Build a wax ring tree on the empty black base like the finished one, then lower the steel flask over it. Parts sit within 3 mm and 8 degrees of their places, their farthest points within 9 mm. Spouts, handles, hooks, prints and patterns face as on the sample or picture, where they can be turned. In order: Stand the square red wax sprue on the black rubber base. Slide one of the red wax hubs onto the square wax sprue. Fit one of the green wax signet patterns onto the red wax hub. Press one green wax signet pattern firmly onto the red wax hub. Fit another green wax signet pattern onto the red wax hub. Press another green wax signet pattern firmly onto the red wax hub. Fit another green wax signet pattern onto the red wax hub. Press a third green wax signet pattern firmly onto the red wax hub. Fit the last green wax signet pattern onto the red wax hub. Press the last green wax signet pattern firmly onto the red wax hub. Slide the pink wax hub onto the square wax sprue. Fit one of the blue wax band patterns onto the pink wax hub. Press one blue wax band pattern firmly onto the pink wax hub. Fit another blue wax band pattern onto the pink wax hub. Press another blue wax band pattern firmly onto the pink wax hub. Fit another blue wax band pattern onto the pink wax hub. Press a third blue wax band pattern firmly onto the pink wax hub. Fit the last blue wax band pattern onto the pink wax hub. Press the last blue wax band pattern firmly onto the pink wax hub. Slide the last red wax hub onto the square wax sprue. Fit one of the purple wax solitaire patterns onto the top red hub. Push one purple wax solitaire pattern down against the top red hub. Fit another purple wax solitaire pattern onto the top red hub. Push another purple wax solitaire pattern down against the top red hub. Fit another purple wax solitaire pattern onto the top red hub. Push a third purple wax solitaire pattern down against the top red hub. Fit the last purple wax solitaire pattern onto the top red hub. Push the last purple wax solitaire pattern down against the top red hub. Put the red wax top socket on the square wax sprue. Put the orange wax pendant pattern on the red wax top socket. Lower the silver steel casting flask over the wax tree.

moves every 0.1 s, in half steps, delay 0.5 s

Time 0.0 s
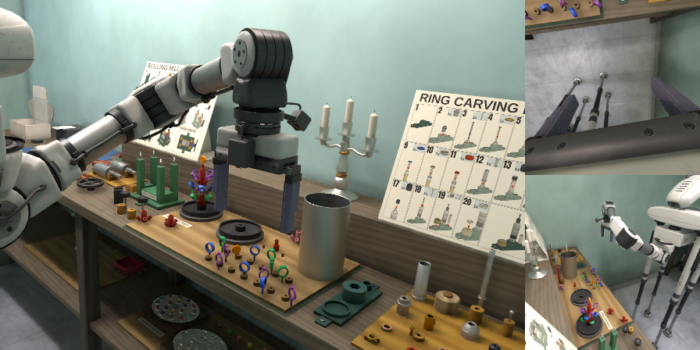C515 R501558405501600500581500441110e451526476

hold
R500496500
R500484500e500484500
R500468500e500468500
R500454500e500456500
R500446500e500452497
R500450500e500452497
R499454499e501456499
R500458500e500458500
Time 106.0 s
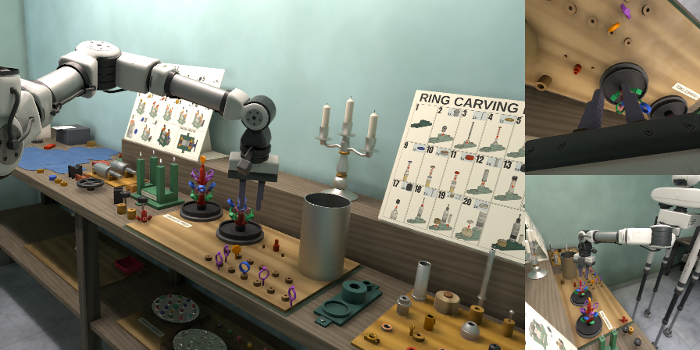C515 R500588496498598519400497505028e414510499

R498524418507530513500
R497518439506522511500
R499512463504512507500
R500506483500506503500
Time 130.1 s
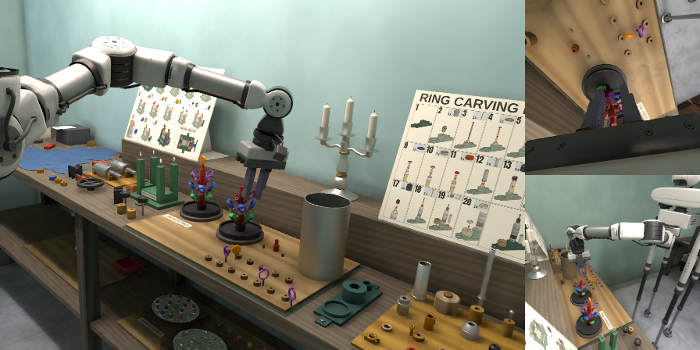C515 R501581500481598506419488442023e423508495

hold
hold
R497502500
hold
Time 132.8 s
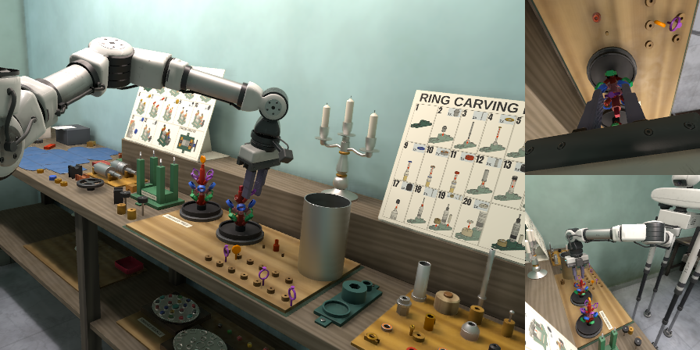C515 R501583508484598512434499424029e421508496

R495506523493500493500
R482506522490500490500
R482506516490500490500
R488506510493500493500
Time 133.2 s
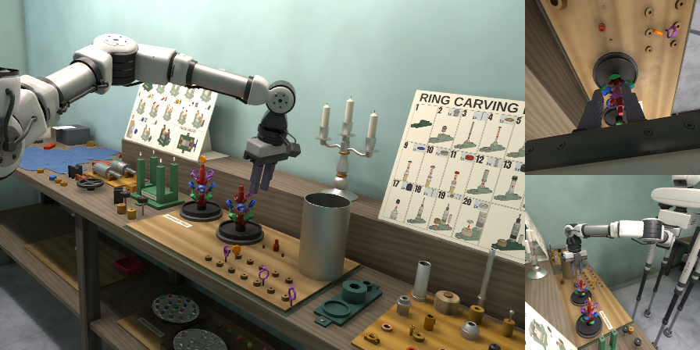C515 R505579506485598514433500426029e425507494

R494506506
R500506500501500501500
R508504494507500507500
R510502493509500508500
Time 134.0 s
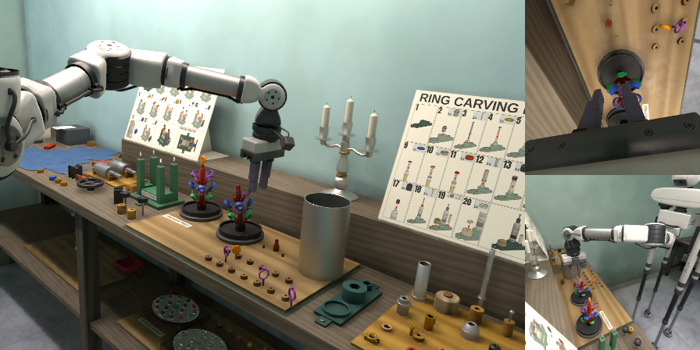C515 R504580511492599507433499426029e420510497

hold
hold
R501496487496502499500
R502494474490506496500
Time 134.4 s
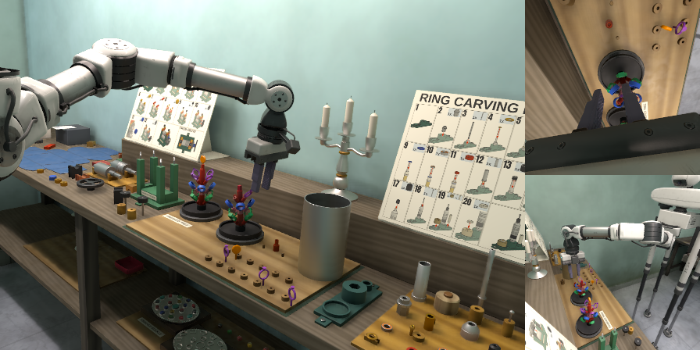C515 R506580510488599510433500426029e424509495

R503506450481510491500
R504520432474512486500
R504528418470514482500
R506530412468516481500
R505532411467516480500
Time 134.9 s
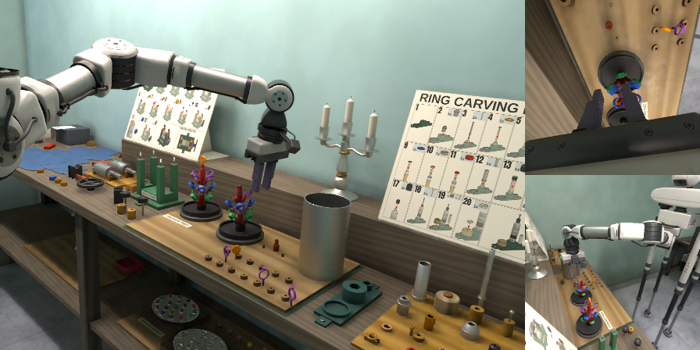C515 R506580509489599509433499426029e423509495

R506534412468516478500
R505536411468514478500
R504536412470514477500
R504536412468514475500
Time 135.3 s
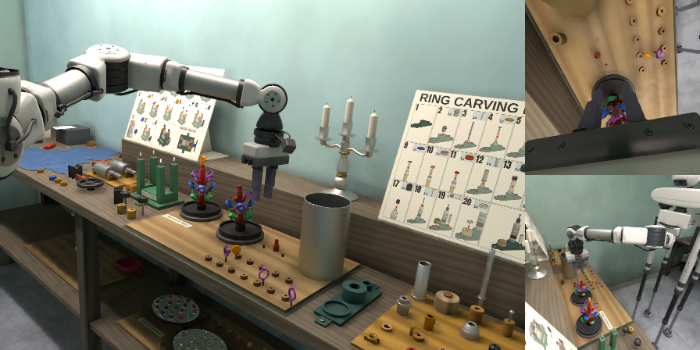C515 R507582496498600494426494433029e418513498

R505534414470514474500
R505534419474514475500
R504530426477512478500e479580499
R503524445483508483500
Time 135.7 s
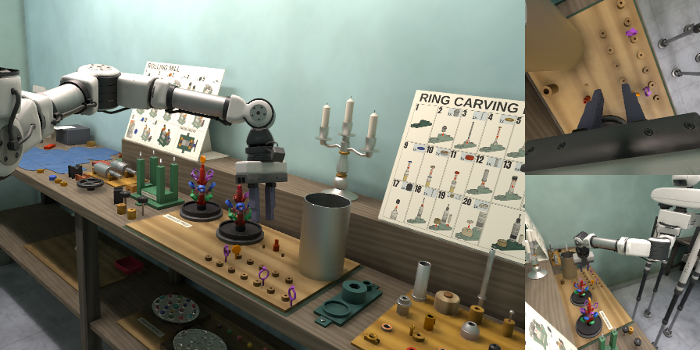C515 R508589478511595471418492443029e412524502

R502514463487504488500
R501506482
R500502494
hold
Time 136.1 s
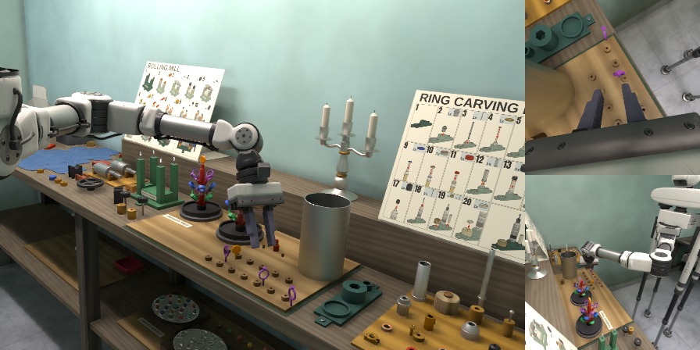C515 R509596460523584451412496453029e407539503

hold
hold
R501510501
R501520501
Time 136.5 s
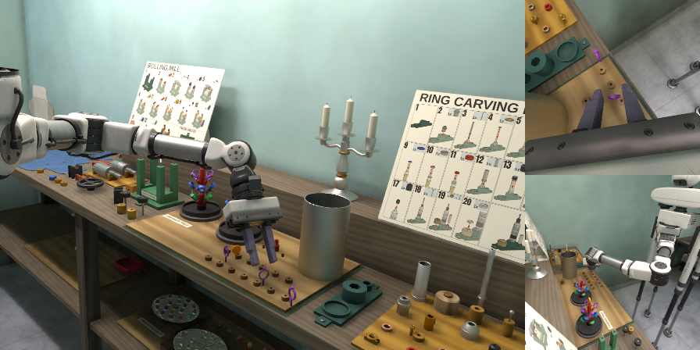C515 R509599451528577442410500457029e404549503

R501528501
R501528501
R500524500
R500518500
R500512500
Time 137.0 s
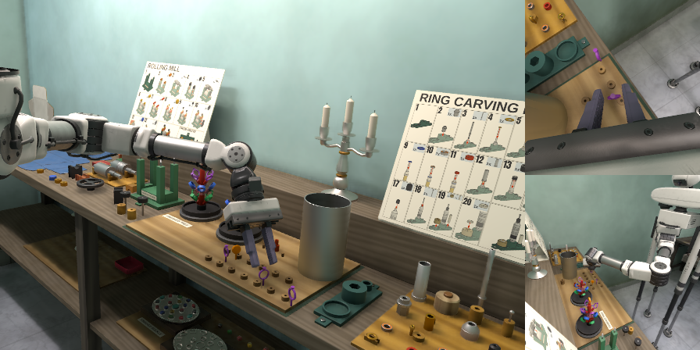C515 R510601451528577442410500457029e404549503

hold
hold
R499500501500500500493
hold
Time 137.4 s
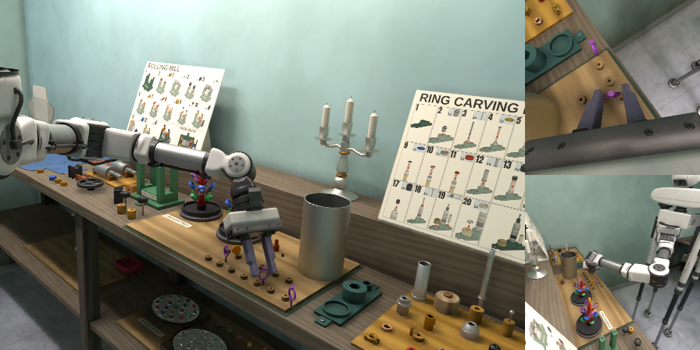C515 R510606451528577442410500457029e405552502

R500500500
hold
hold
hold
R497482503501502499500
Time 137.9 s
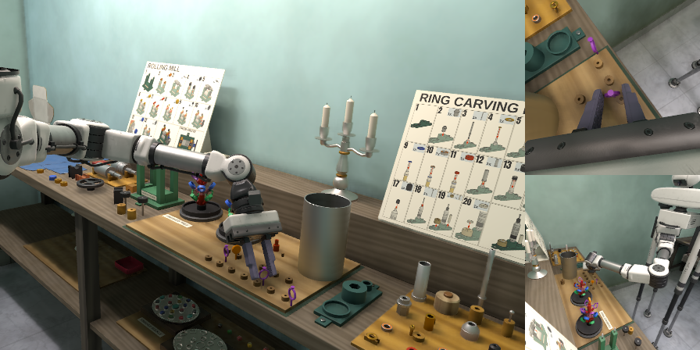C515 R510607451528577442410500457029e405553502

R495464511506506497500
R484452534517516494500
R475452559528528488500
R464454579536540485500
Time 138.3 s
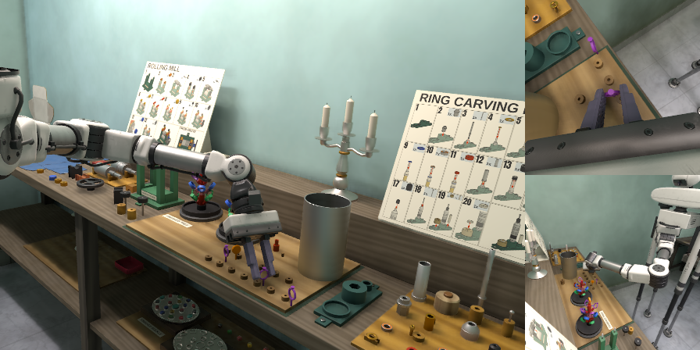C515 R510607451528577442410500457023e405553502

R460456589541546486500
R460460592541548489500
R460462592541550492500
R460464592538552495500
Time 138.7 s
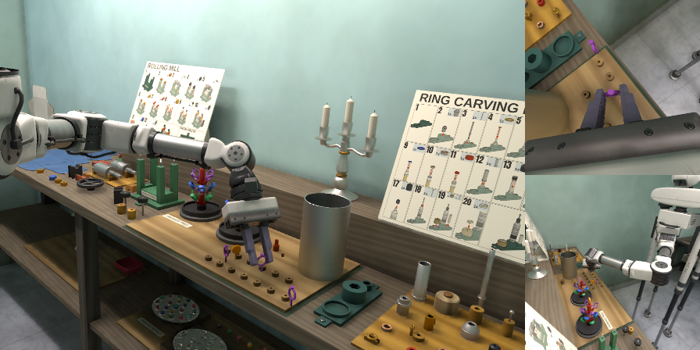C515 R507600456526580446407506464023e404548503

R460464594537554496500
R460466592537554499500
R461466590535552501500
R465470580530548504500
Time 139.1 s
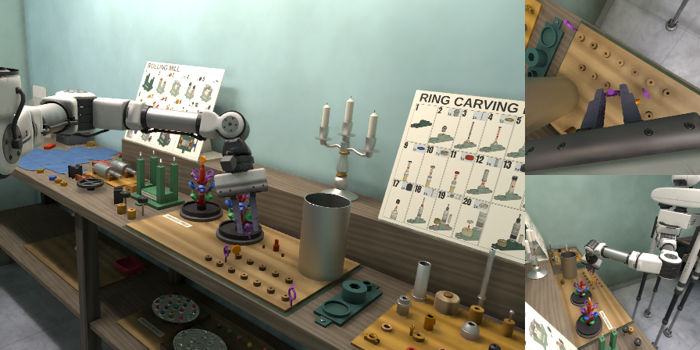C515 R499591474520591463402521500023e398537504

R473478569524540506500
R487494551517526505500
R499506533509514503500e507506501
R503508514
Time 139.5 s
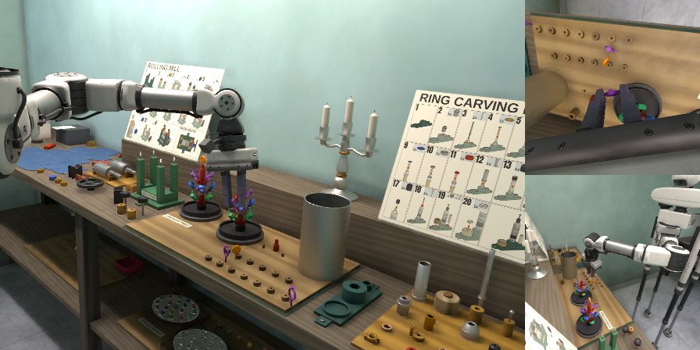C515 R491584494512598483411518541023e394528503

R503504503
hold
hold
R501502501
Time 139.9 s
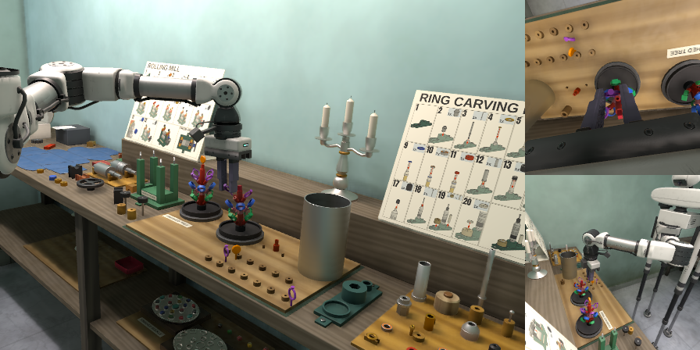C515 R487580506506600495423508563023e393522503

R503504503
R503506503
R503506503
R504506504
R506506503
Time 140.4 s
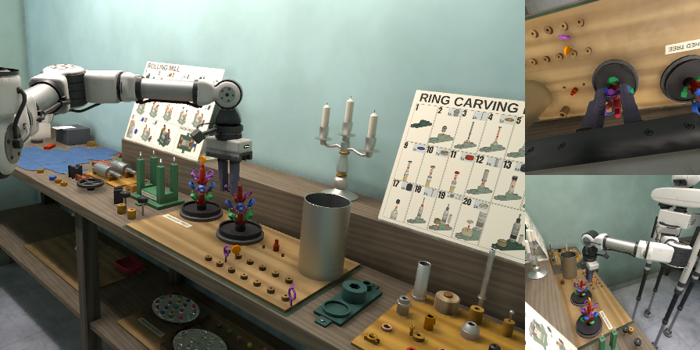C515 R487581508506600496424507565023e394523503

R506504503
R504504501500500503500
R501502501
hold
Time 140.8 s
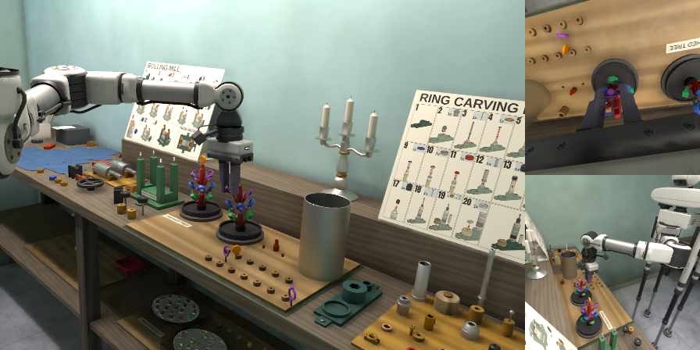C515 R488583508506600496424507565023e394524503

hold
hold
R501500501500500500506
hold
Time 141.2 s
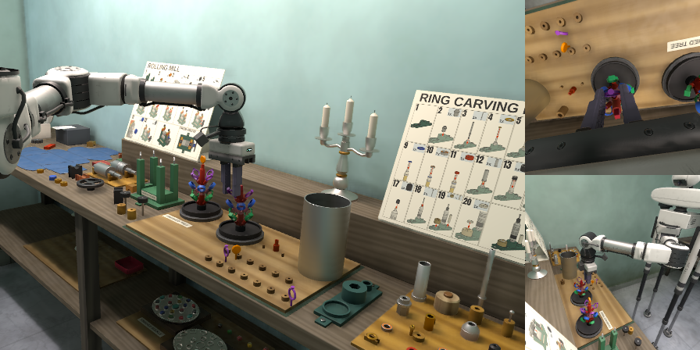C515 R489584509504600496424506565023e396524503

hold
hold
R494494494
R487484485500502497500
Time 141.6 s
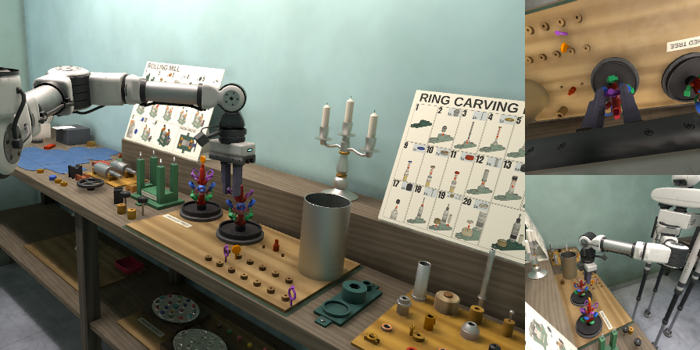C515 R489583509504600496424506565023e396524503

R484476479
R488476475500500497500
R498484473
R512494476
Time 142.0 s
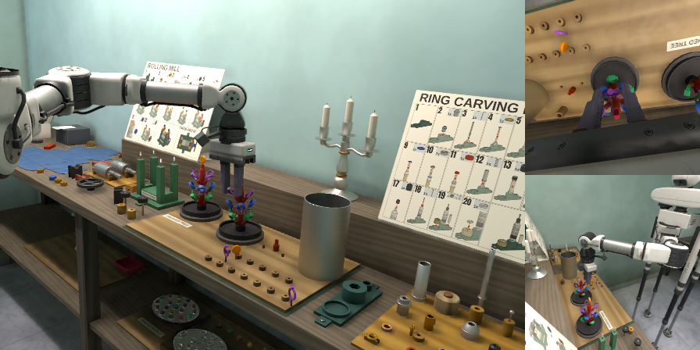C515 R489583509504600496424506565029e396524503

R527500487499500507500
R535504501496500518500
R534504510495500523500
R523506514495500517500
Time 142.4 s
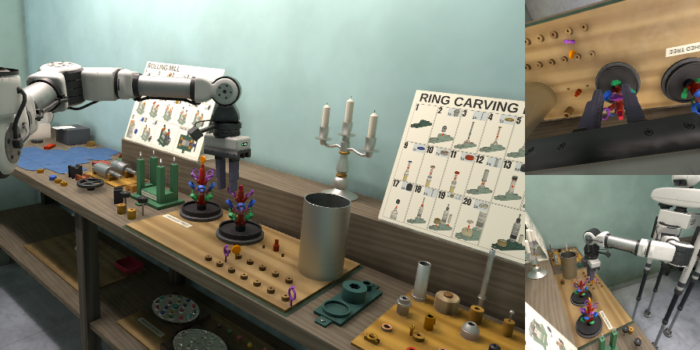C515 R486579504506600497425507565029e392522503

R510504512495500509500
hold
R499506501501500499500
R493508493507502493500
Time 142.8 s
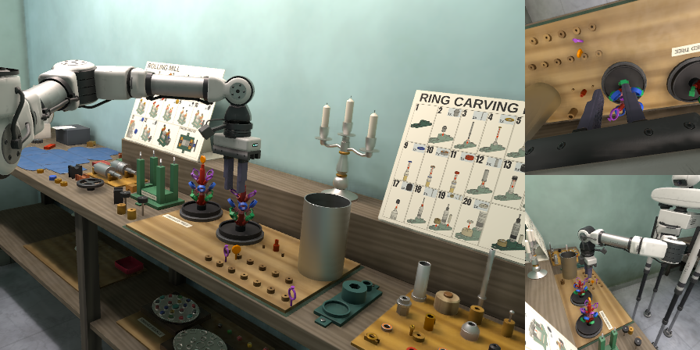C515 R492579503498600495424502565029e400521503

R490504490508502491500
R491498492506500494500
R496494496
hold
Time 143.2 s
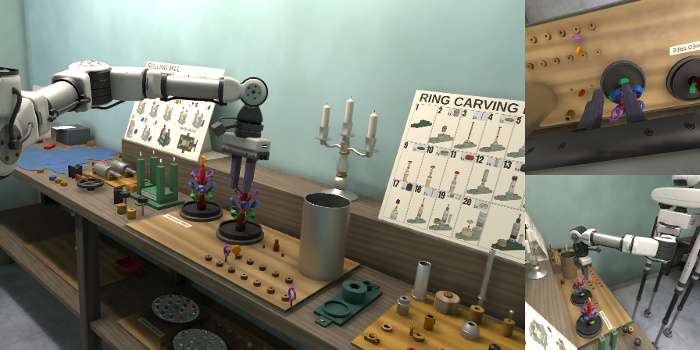C515 R494579504492599492424499565029e408521502

hold
hold
R501500499496500499500
R503502500492498500500
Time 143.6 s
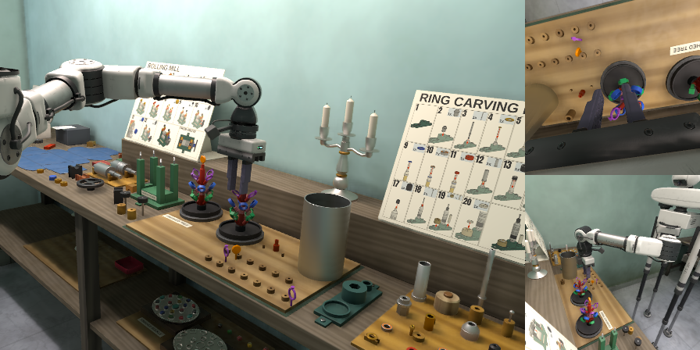C515 R492579503496600496424499565029e404520502

R504502504493498504500
R507502510497500509500
R512500511499500510500
R510502510495500509500
R507504507
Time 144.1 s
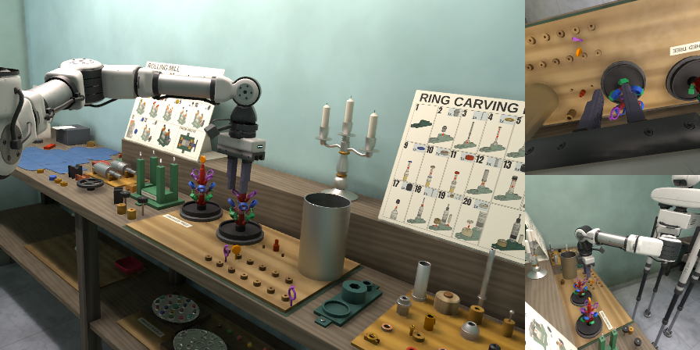C515 R492579503496600495424500565029e404520502

R502504504
R494504494506500494500
R487504488512500490500
R488500489511500491500
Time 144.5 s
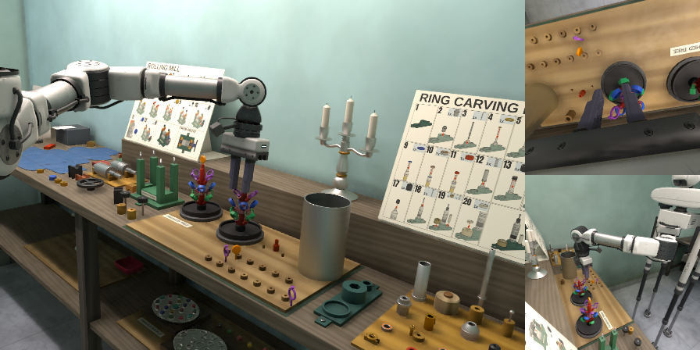C515 R493579504492599492424499565029e408521502

R494494492
hold
R499498499
hold
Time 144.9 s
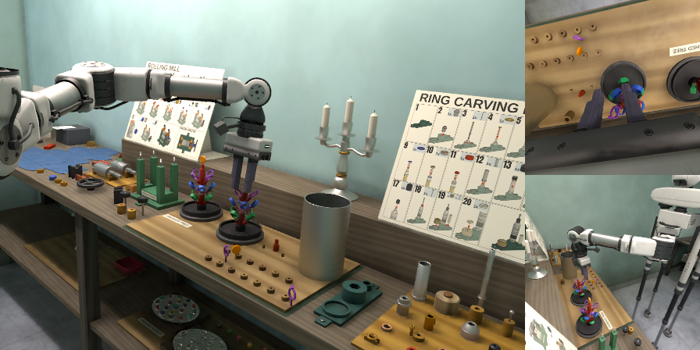C515 R494579504491599491424499565029e409521502

hold
R498500490497504506500
R498504479493510513500
R496520463489516520500
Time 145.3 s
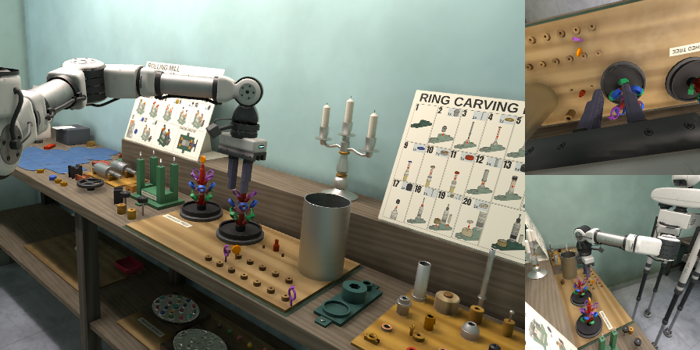C515 R492579503495600496424499565029e405519502

R492536454484520526500
R492546448480524530500
R492548445477524530500e563510489
R492548445477524530500e565502484
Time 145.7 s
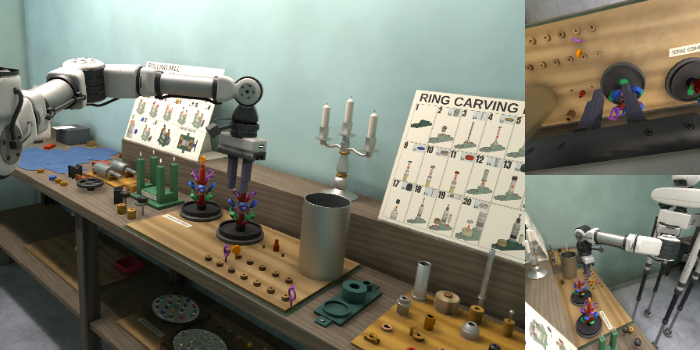C515 R492579502493600495424498565029e405519502

R492546445475522529500e566498480
R493546446475522526500e565504479
R492542451477520525500e562512479
R493532461481514520500e546518483
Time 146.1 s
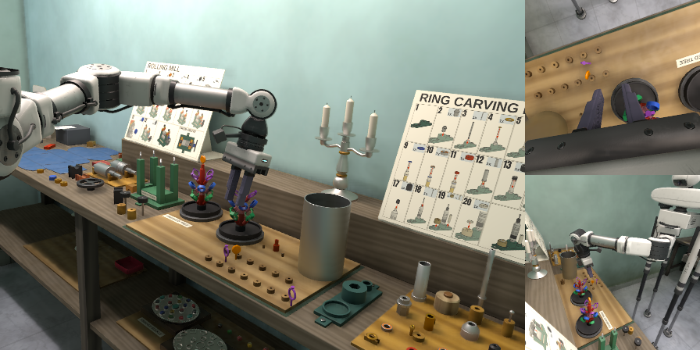C515 R491585493475596487435493575029e415523501

R497522475486508514500e531516488
R498510487e514506494
R498504496497502500500e504500498
R500500500
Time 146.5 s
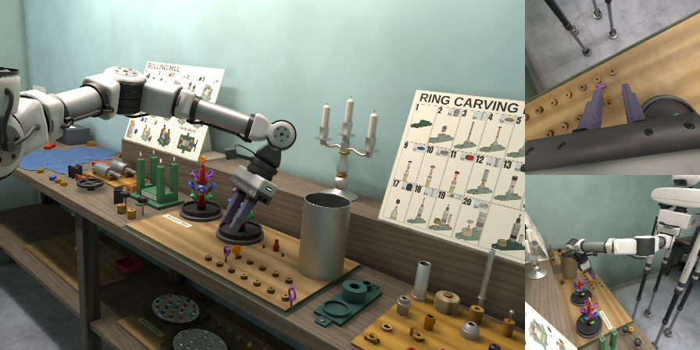C515 R489595482453585477450495586029e429523497

R500500500500500500500
R500502500
R500510500
R500520500
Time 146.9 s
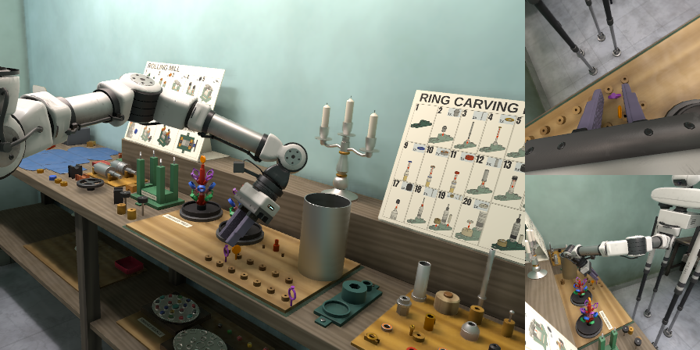C515 R488600476442576472456499590029e436526495

R500526500
R499528501
R499524501
R500520500
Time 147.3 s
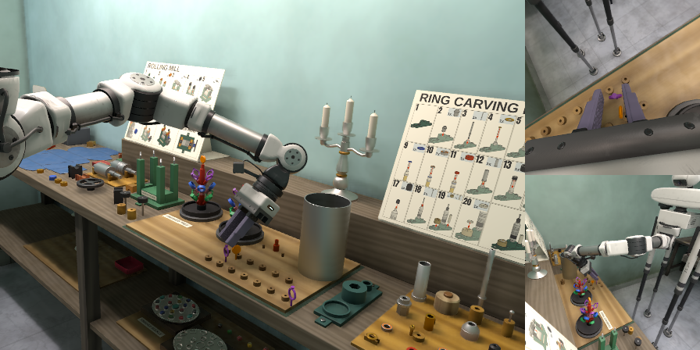C515 R488600476442577472457500590029e436526495

R501512499
hold
hold
R499500501500500500493
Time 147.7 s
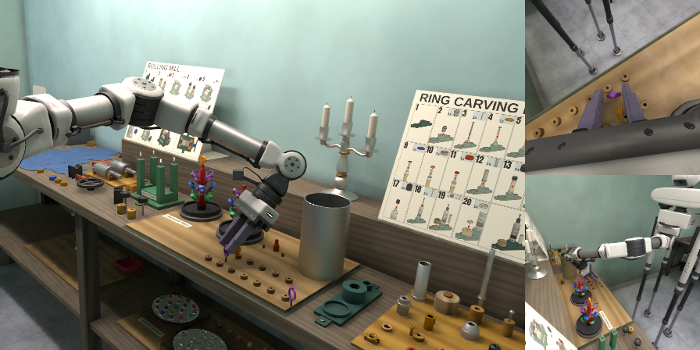C515 R487605476442577472457500590029e436529495

hold
R500500500
hold
hold
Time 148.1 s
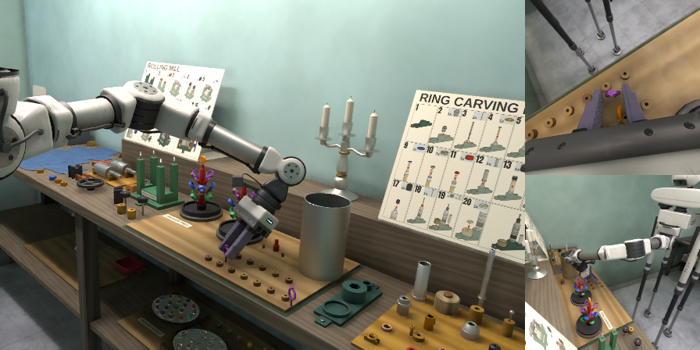C515 R488608476442577472457500590029e437530495

hold
hold
hold
R500484503499502499500
